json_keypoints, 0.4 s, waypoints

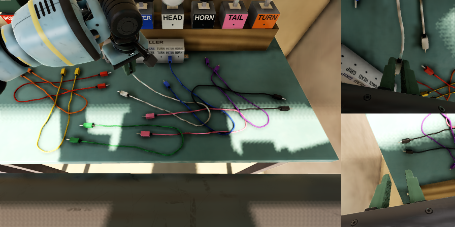R 437 -411 211, 31 0 -95, 1 100 0, 27. L 576 135 76, 21 16 -96, -62 78 -1, 11. Base. Head 0 60. Camera 193 0 458, 50 0 -87, 0 -100 0
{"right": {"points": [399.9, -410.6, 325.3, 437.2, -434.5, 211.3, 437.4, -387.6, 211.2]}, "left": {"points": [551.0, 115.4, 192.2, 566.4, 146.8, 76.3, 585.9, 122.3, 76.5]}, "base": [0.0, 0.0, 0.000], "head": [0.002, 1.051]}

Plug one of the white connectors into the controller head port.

{"right": {"points": [399.8, -410.5, 325.1, 437.1, -434.4, 211.1, 437.4, -387.5, 211.0]}, "left": {"points": [558.8, 125.0, 198.8, 585.4, 145.4, 83.1, 592.8, 126.8, 83.3]}, "base": [0.1, 0.0, 0.000]}
